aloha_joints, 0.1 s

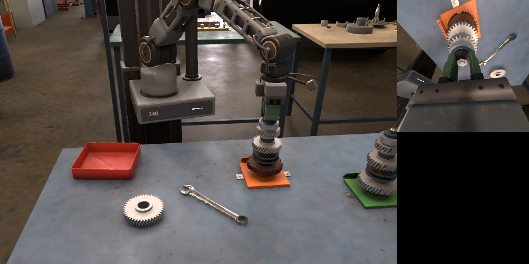R joints -25 39 77 0 65 134, 551 234 219, 0 1 -100, 95 -33 0, 25. Torso joints 531. Base. Camera 1355 -216 636, -85 25 -47, 28 96 0
[-0.443, 0.673, 1.336, 0.005, 1.130, 2.344, 0.27, 0.531, 0.000, 0.000, 0.000]

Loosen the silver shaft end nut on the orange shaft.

[-0.442, 0.675, 1.334, 0.006, 1.131, 2.342, 0.13, 0.531, 0.000, 0.000, 0.000]
